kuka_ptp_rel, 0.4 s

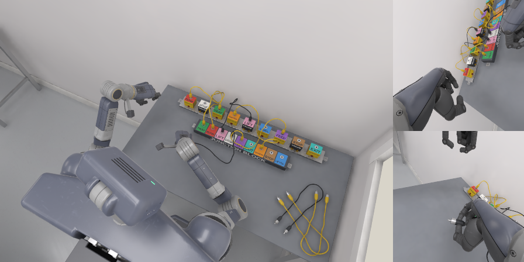R joints 4 37 -57 103 20 -84 38, 414 95 127, -8 17 -98, 88 48 1, 1, tips 16 35 105, 19 58 108, 7 45 63, -10 43 56, -22 42 51. L joints 48 45 -32 103 48 -96 -35, 521 288 229, 23 15 -96, -77 64 -8, 10, tips 17 -29 106, 17 -65 108, 6 -43 74, -10 -40 66, -22 -39 60. Torso joints 640. Base. Camera -15 -253 1236, 42 24 -87, 45 -89 -3

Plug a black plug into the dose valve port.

R: PTP_REL {A1 1.68, A2 -1.00, A3 -0.08, A4 1.31, A5 0.25, A6 0.00, A7 -1.07}
R: GRIP(0.0)
L: PTP_REL {A1 -0.85, A2 0.24, A3 -0.53, A4 0.97, A5 -0.79, A6 -0.32, A7 1.45}
SET_base({forward -0.1, left 65.9, turn_left 0.01})
